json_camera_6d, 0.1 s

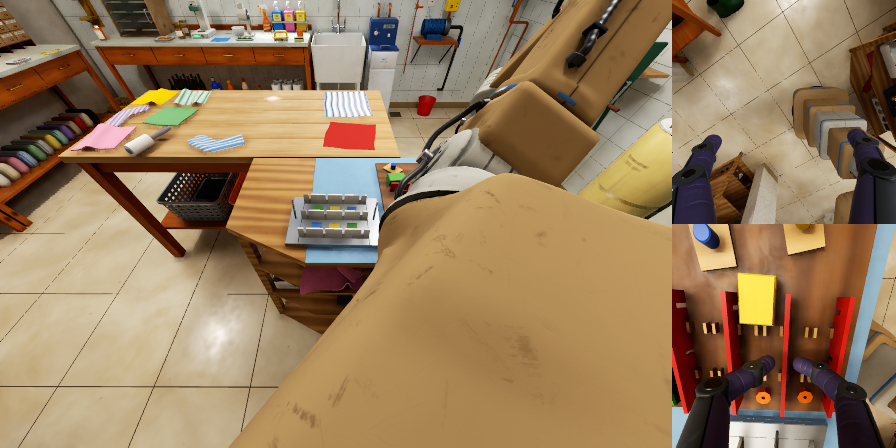R 312 -57 662, 0 64 77, 0 77 -64, 18, tips 0 -17 146, 0 17 147. L -443 305 38, 0 64 77, 50 -66 55, 126, tips 0 75 146, 0 -74 147. Base. Head -60 50. Camera 564, 0 -64 -77
{"right": {"position": [0.312, -0.057, 0.662], "rotation": [1.000, 0.002, 0.001, -0.001, 0.768, -0.641], "gripper": 0.018, "thumb": [0.000, -0.017, 0.146], "index": [0.000, 0.017, 0.147]}, "left": {"position": [-0.443, 0.305, 0.038], "rotation": [-0.866, -0.384, 0.321, 0.501, -0.665, 0.555], "gripper": 0.126, "thumb": [0.000, 0.075, 0.146], "index": [0.000, -0.074, 0.147]}, "base": [0.000, 0.000, 0.000], "head": [-1.045, 0.874]}

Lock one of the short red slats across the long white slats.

{"right": {"position": [0.312, -0.046, 0.674], "rotation": [1.000, 0.002, 0.001, -0.001, 0.768, -0.641], "gripper": 0.018, "thumb": [0.000, -0.017, 0.146], "index": [0.000, 0.017, 0.147]}, "left": {"position": [-0.443, 0.305, 0.038], "rotation": [-0.866, -0.385, 0.320, 0.501, -0.665, 0.554], "gripper": 0.126, "thumb": [0.000, 0.075, 0.146], "index": [0.000, -0.074, 0.147]}, "base": [0.000, 0.000, 0.000], "head": [-1.044, 0.874]}
